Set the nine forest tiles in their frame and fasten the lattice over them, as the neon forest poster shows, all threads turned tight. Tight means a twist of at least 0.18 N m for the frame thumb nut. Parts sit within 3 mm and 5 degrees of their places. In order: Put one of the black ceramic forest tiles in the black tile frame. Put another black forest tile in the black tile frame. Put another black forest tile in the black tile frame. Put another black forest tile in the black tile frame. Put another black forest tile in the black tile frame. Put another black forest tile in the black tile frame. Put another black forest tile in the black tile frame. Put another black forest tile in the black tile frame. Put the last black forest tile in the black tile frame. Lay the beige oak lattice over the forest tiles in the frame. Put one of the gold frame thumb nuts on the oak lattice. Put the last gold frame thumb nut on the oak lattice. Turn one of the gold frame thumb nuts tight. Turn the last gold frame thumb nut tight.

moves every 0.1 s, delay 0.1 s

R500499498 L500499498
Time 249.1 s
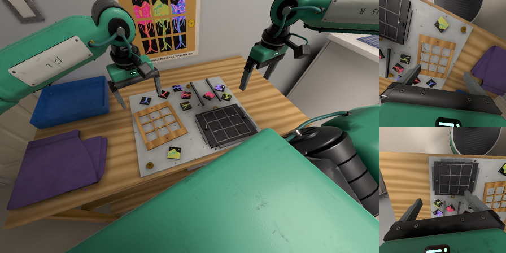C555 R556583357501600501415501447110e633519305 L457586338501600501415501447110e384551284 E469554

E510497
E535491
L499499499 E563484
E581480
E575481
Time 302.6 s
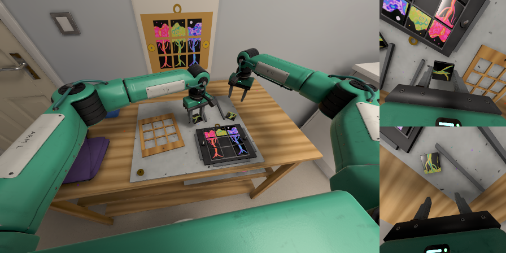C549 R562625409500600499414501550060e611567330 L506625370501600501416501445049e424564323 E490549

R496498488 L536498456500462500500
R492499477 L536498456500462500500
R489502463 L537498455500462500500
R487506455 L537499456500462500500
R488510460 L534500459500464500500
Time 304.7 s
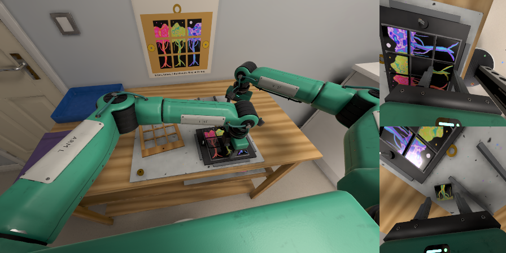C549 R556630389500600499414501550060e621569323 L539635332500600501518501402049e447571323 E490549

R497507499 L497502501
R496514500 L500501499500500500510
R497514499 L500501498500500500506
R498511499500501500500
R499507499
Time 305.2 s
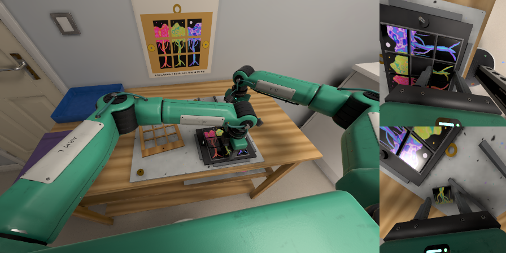C549 R555635389501600499414501550060e620571323 L539636332500600501518501402055e447571323 E490549

R499504499 L500496499
L499484499
R499500499500500500479 L497473500500501500510e497492501
L489473503500505500500e491491502
L479480506500510500511
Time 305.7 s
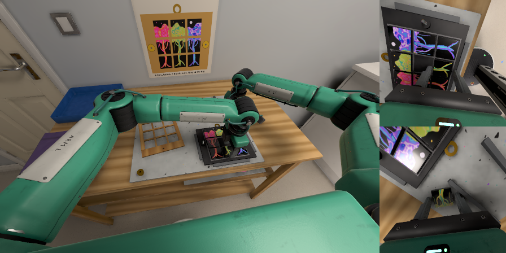C549 R554638389500600499414501551055e619572323 L538630332500600501517501401065e446569323 E490549

L466489512500517500500
R499497499 L455496516500523500500
R499489499 L447499519500527500500
R499480497501499500500 L443499519500529500500
R496471489501495500500 L442499519499529500500
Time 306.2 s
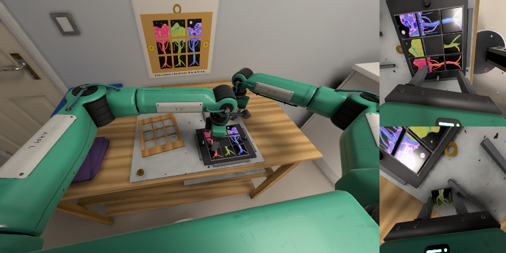C549 R554636389500600499414501551049e620572323 L519625339501600501483501401076e428566324 E490549

R492468478500490500500 L442499520499529500500
R487476464500484500500 L442499520500530500500
R482490452499479499500 L442500520500530500500
R479497444499476499500e509496493 L443500520500530501500
R478499441499474500500 L443500520500529501500
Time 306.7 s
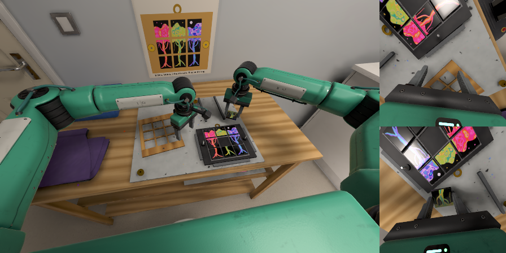C549 R550625375501600500405501530049e624568320 L489625350501600501434501425076e401564318 E490549

R479500444500474501500 L447502518500527500500
R481502450499477500500 L453506516499524500500
R485507461499483500500 L464511512499519500500
R489512473499489500500 L476513508500513500500
R494509486500494500500 L488509504
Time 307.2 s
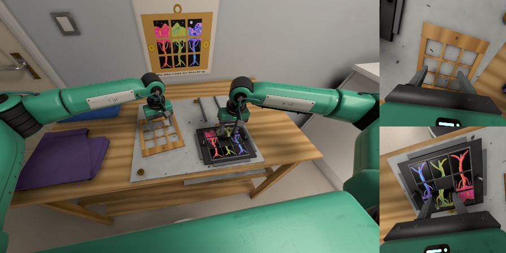C549 R540626349501600500401501489049e627568318 L463627360501600500407501463076e384565310 E490549

L496503500501502501500
R500499498
L500499498500500500500
R500500499 L499500499
R499505499 L499508499
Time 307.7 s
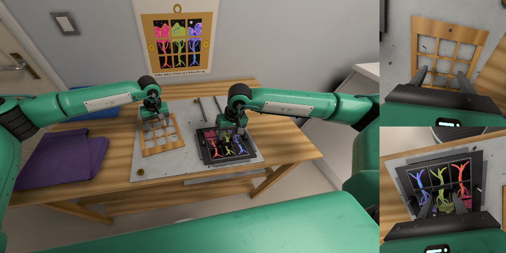C549 R538628345501600500401501483049e627569318 L460630361501600500405501468076e383566309 E490549

R499509500 L499516499
R499510500 L500517499
R499509499 L500513499
R499506499 L500508498
R499503499 L499505498
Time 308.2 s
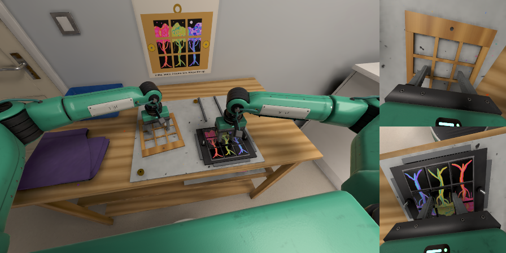C549 R538633345501600500401501483049e626571318 L460637361501600500405501468076e383569309 E490549

R500501499
R500500499 L499501499
hold
R499499499500500500510 L500499499500501500477
R499499499500500500506
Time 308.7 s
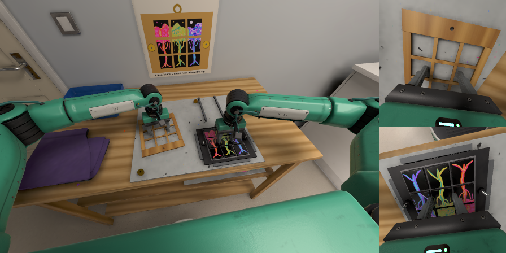C549 R538634345501600500401501483049e626571318 L460638361501600500405501468076e383570309 E490549

hold
L499499499
hold
hold
R500497499 L499498499
R500485499 L499492499
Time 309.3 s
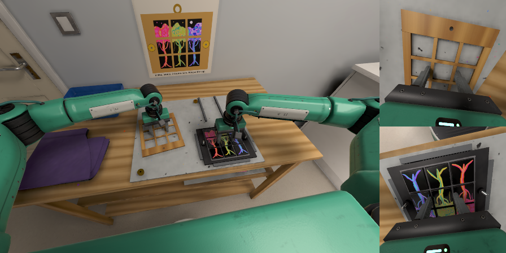C549 R538634345501600500401501483055e626571318 L460638361501600500405501469063e383570309 E490549

R500474499 L500483499
R499479499 L500472499
L500467499
L499477499
L499491499
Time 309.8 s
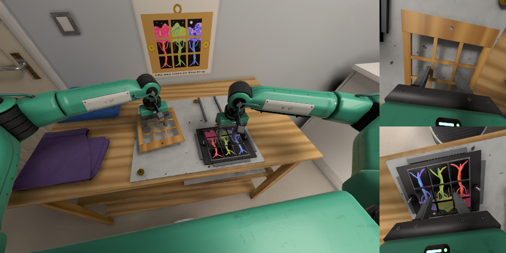C549 R538627346501600500401501483055e626569318 L460627361501600500405501469063e383565309 E490549

hold
hold
R500494510500506500492
R502490523500513500483 L502499498500499500500
R503493539500522500500e490496509 L511496497500494500500
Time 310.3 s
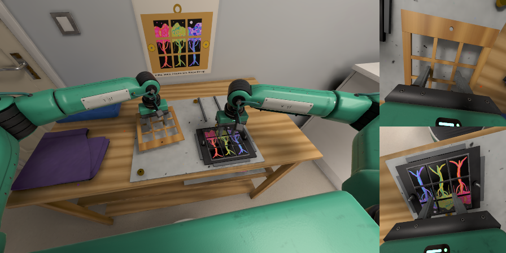C549 R538626349501600500401501489039e626569319 L460626361501600500405501469063e382564309 E490549

R504498551500529500500e485497513 L523493495500487500500
R504499561500534500500 L538494492501480500500
R505499565500537500500 L551497489501474500500
R505499567501538500500 L560498487501469500500
R505499566501537499500 L564498486500466500500
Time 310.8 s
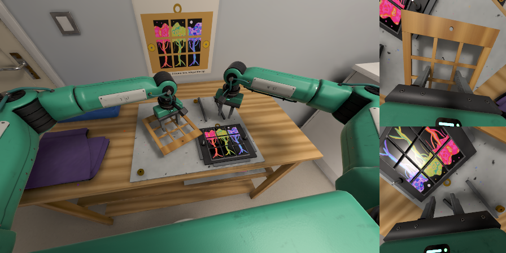C549 R541624379500600498411501546038e619567325 L478624357501600500421501438063e393564315 E490549

R504499562501535499500 L567498485500465500500
R503499554501531500500 L566499485501465500500
R503499541501523500500 L566499485501465500500
R502498527501516499500 L565499485501465499500
R500498513502508499500 L560498486501467499500
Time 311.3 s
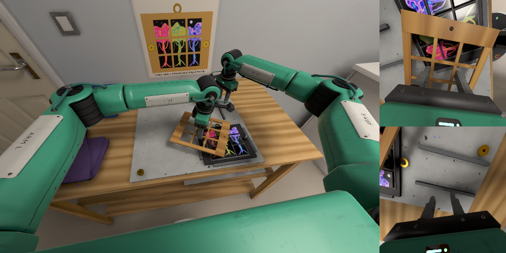C549 R543625406500600498448502585038e603568334 L514624350500600500475500403063e423565323 E490549

R499498504502503500500 L552499487501471500500
L540503490501478500500
L527507494501485499500
L512505497500493499500
hold
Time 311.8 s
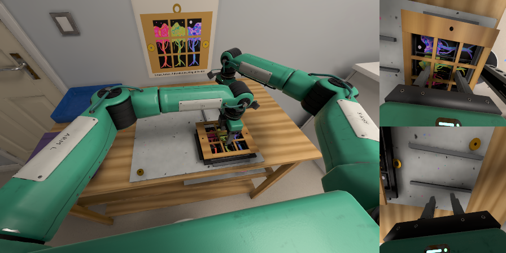C549 R543624409500600499452500588038e600568336 L536627346500600501516501401063e446567323 E490549

L499499499
hold
hold
L500500499
L500502500
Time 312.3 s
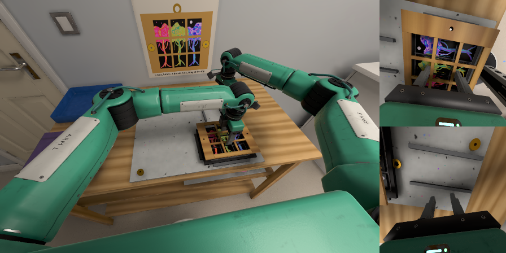C549 R543624409500600500452500588038e600568335 L537627346500600501517501401063e447568323 E490549

L499503500
L499504499
L499504498
L499505498
L500504499
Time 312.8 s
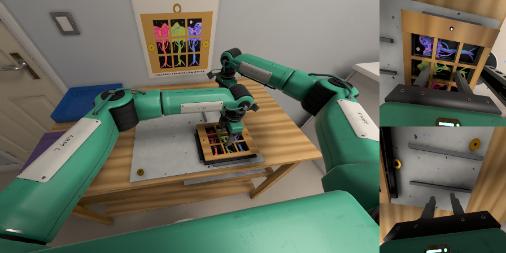C549 R543624409500600500452500588038e601568335 L537630346500600501517501401063e447569323 E490549

L500504499
L499504499
L499505499
L499505499
L499504499
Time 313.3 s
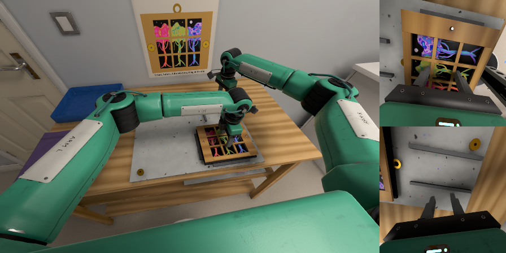C549 R543624409500600500452500588038e600568335 L537633346500600500517500401063e447570323 E490549

L499503499
hold
L499499499500500500500
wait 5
L499499499500500500511
hold
hold
hold
hold
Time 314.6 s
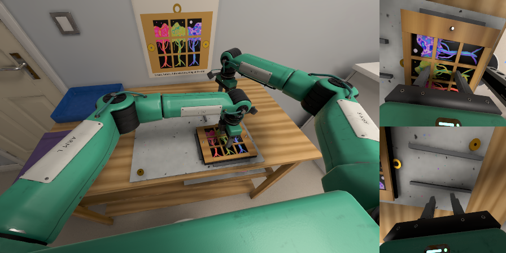C549 R543624409500600500452500588038e600568336 L537634346500600501516501401063e447571323 E490549

hold
L500499498
hold
L499497499
L499485499
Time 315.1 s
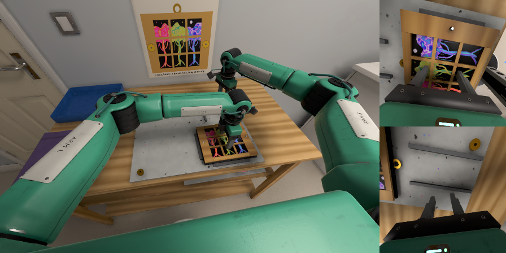C549 R543624409500600500452500588038e600568335 L537634346500600500516500401074e447571323 E490549

R498499499 L498472499501499500482
R492498500 L491474495501495501500
R483498503 L481485491500489500472
R471498506 L467495487500481500500
R461499509 L456498483500475500500
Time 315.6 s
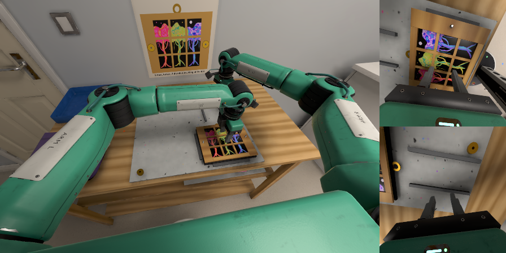C549 R539624410500600499452500588038e597568337 L533625344500600501524501403038e443566324 E490549

R454499510 L448499479500471500500
R452499511 L445499476500468500500
R454501510 L443499475500467500500
R459505509 L443499475500467501500
R468510507 L443500476499467501500
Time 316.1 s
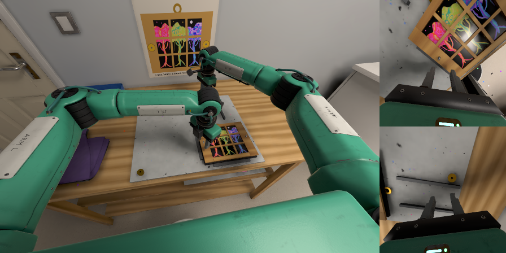C549 R517625416500600499452501588038e576568343 L507624333500600501571501429038e416567322 E490549

R478513504 L444500476499467500500
R489509502 L443499476500467500500
L443499475500467501500
L444500475499467501500
L445500476499467501500
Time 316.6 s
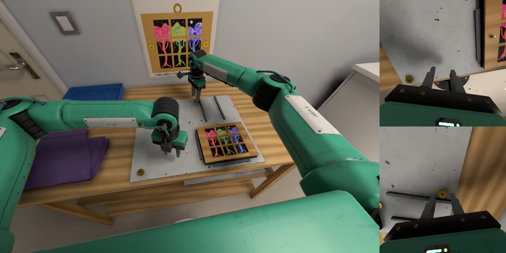C549 R507630418500600499452501588038e564570345 L477624321500600501598501483038e386568311 E490549

L448503478500469501500
L453507479500472500500
L464512483499479500500
L475513489499486501500
L488509494500492501500e491501489
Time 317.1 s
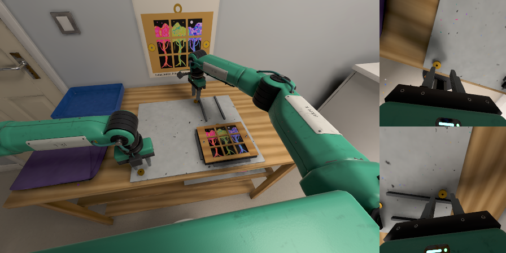C549 R507629418500600500452500588038e565570345 L452627310500600500594500534038e362571291 E490549

L497503498
hold
hold
hold
hold
hold
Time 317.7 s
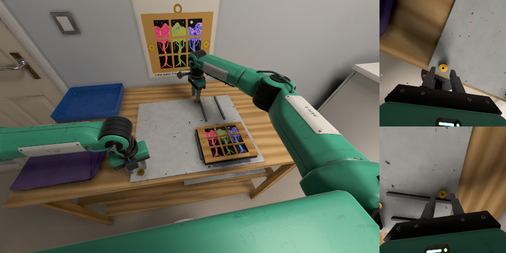C549 R507630418500600500452500588038e565570345 L449630308499600500591501541038e360571288 E490549

hold
L501500499
hold
L501499499
hold
R501502498 L501503500
R501510498 L501511500
R501516499 L501515499
R501515499 L501513500
R501510499 L501510499
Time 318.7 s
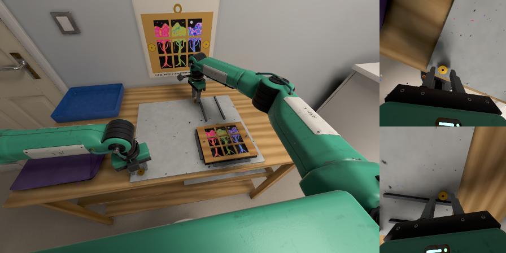C549 R507634418500600499452501588038e564572345 L449634309499600500591501541038e360574288 E490549

R501505499 L501506499500500500500
R500503499 L501503499
hold
R500500498500500500478 L500500499500500500478
hold
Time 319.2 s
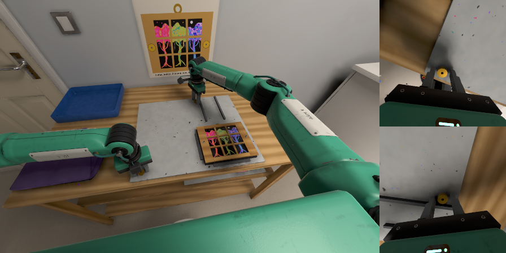C549 R507637418500600499452501588038e564574344 L449637309499600500591501541038e360576288 E490549

R501499499
hold
hold
hold
R501495499 L501495499
R501486499 L501487499
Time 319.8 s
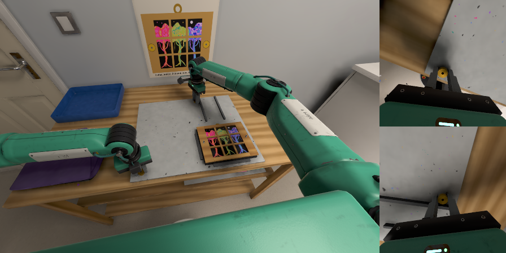C549 R507637418500600499452501588025e564574344 L449637309499600500591501541025e360576288 E490549

R504476495 L505477501
R510468487 L513469505
R520471477500499500500 L525471511500499500500
R530483466500498500500 L538482517e533491534
R537493458499498500500 L548493521500498500500
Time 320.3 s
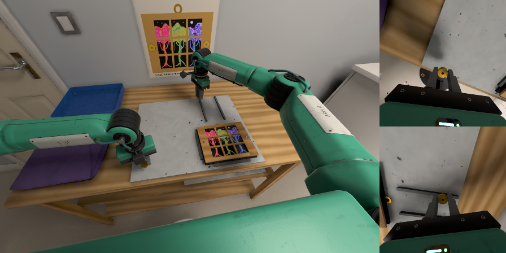C549 R513625412501600501451500587025e574569344 L457625312500600500591501541025e365571294 E490549

R541498453499498500500 L554498523
R543499450499497500500 L556499524501498500500
R543499448499497500500 L556499524501498500500
R543499448498498500500 L556499525
R542500449498498500500 L556499525501498499500
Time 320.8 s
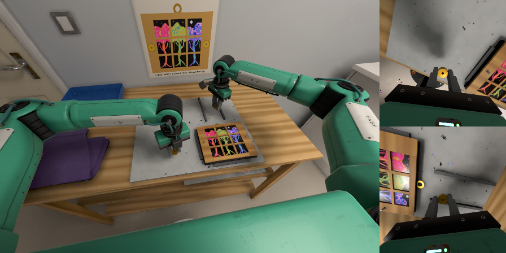C549 R534624387500600501447499585025e606569333 L485624325498600499590502544025e391570313 E490549

R542500449499497500500 L554499524
R542499449499497500500 L549499522501498499500
R541499451499498500500 L541501518
R537499455499498500500 L529505513
R530501462 L517506508
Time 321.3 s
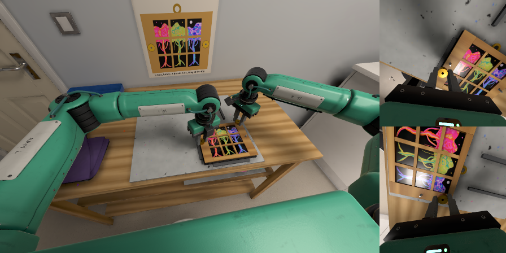C549 R556624362500600500444499583025e632568312 L510625337499600499588501547025e418571322 E490549

R521505472499499499500 L506503504
R513506482499499499500
hold
R501500497
hold
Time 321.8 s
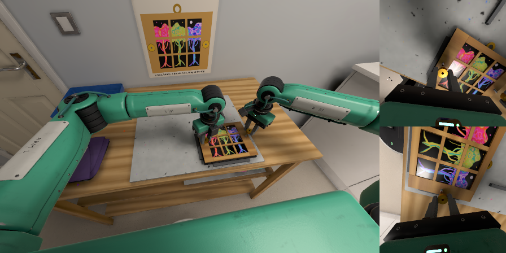C549 R565626352500600500442501582025e642567300 L514626339499600500588501547025e423572323 E490549

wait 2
R499499499
L498499498
R498499499
hold
R499499499
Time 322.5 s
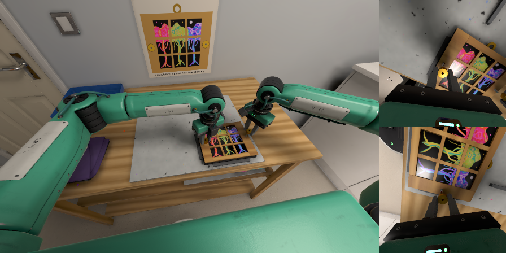C549 R565626352500600499442501582025e642567300 L513626339499600500588501547025e423572323 E490549

hold
R499499499500499500500 L499499500500499500500
R496500495500494500500e499497502 L497501504500494500500
R493502492500488500500 L495503508500487500500
R493503493501480500500 L495504506500480500500
R496504496501474500500 L497504503500474500500
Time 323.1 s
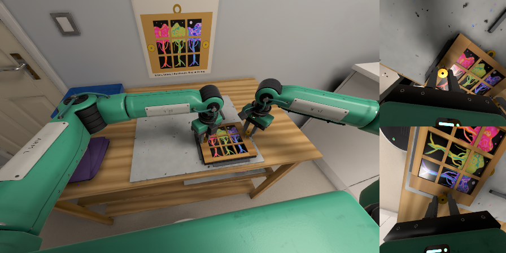C549 R563628350500600499432501574025e641567300 L512628342499600500581501558025e422573323 E490549

R498502499500471501500 L499502500500471500500
R499501500500471501500 L501501499501471500500
R500500500500472500500 L501500498501472500500
R502500500501474500500 L501499498500474500500
R501500499501478500500 L500500498500478500500
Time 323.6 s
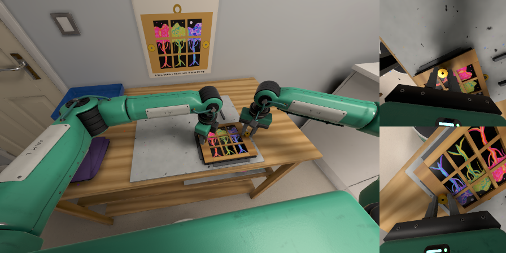C549 R563629350500600499405500530025e641568301 L512629342499600499542501591025e422575322 E490549

R501500498501481500500 L499500498500481500500
R500500498500485499500 L499500499500485499500
R500501499500489499500 L499501500500489499500
R499501499500494499500 L500501500500494500500
L500500499
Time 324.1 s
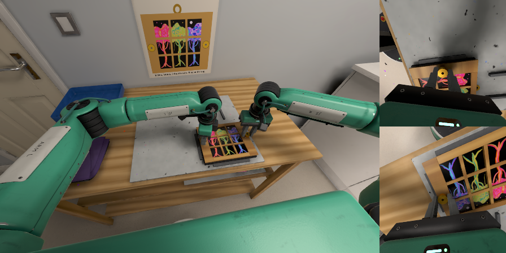C549 R563630350500600500400500501025e641568300 L512630342500600499514501599025e422577322 E490549

R500499499500499500500 L500499499501499500500
hold
hold
R500500499500524500500e498499502 L500500499500524500500
R500501499500547499500 L500501499500547500500
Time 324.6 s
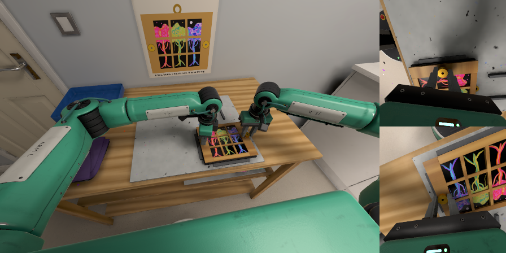C549 R563630350500600500400500503025e641568300 L512630342500600499516501599025e422577322 E490549

R500501499500555499500 L499502499500555499500
R500501499500556500500 L499501499500555499500
R500501499499557500500e499501501 L499501498500556500500
R500501499499557499500 L499501498500556500500
R500501499499556499500 L499501498499556500500
